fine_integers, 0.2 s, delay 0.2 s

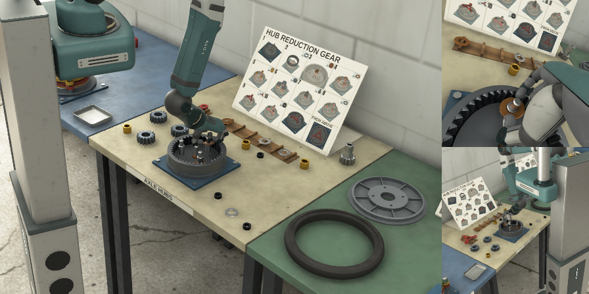R 417 114 55, 3 27 -96, 99 -11 0, 19, tips 17 22 107, 17 69 108, 6 44 65. Base. Camera -263 -1368 1084, 37 76 -54, 91 -42 3
41669,11433,5541,-21930,-19590,-2977,1914,1724,2241,10686,1725,6926,10823,628,4383,6535,0,0,0

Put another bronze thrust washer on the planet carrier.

41668,11454,5481,-21915,-19589,-2977,2251,1721,1887,10680,1711,7281,10826,626,4385,6525,1,0,0
